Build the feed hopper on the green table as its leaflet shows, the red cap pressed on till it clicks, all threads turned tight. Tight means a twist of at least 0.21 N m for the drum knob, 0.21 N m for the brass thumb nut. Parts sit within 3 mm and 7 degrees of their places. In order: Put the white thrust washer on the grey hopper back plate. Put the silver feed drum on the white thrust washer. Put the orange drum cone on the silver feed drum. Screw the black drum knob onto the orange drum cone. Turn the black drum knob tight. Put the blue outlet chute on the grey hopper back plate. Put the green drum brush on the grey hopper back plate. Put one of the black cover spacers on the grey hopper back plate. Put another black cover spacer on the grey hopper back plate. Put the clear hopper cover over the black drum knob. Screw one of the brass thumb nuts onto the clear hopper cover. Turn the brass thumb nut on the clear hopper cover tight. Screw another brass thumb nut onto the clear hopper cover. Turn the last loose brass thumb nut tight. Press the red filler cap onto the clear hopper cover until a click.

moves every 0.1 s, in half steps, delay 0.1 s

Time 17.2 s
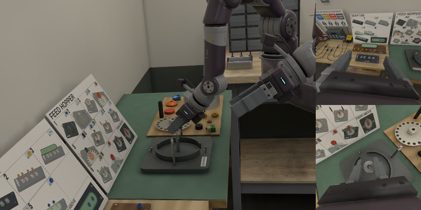C521 R498652593442573536554501584032e544542581 L531594475414551500513522597094e598506506

hold
R503506503501500498500
R505514504
R504518501
R502520501
R502530501
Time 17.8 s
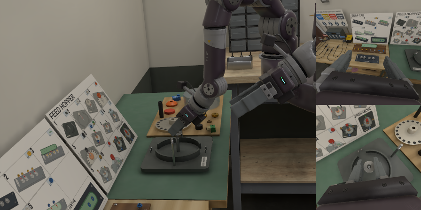C521 R498655593443573537554500584032e543545580 L531594475414551500513522597094e598506506

R501542503e485538489
R501550503e482546485
R504552501
R504544501
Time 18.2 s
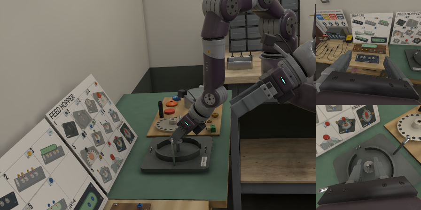C521 R498664593443573537554500584032e540554577 L531594474414551500513522597094e598505506

R503532503
R501518503
hold
R502502501
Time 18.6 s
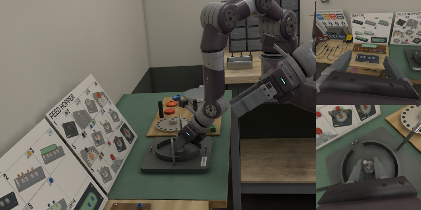C521 R498670593443573537554500584032e539559576 L531594475414551500513522597094e598505506

hold
hold
R501502503498500499511
hold
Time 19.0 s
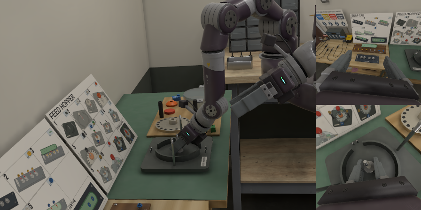C521 R498670593443573537554499584033e539559576 L531594475414551500513522597094e598506506

hold
hold
R503492505
R503472505
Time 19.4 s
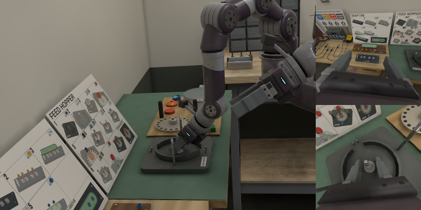C521 R498670593443573537554500584043e539558576 L531594474414551500513522597094e598506506

R500452506500500500503
R498440512
R490444530500504500500
R477458556500508500500
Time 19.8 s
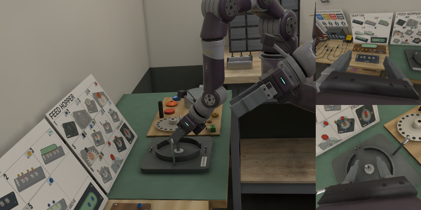C521 R498660594443573537554500584046e540551579 L531594474414551500513522597094e598506506

R465468579500510500500
R460472594500510500500
R461472603502512501500
R468474607501512503500
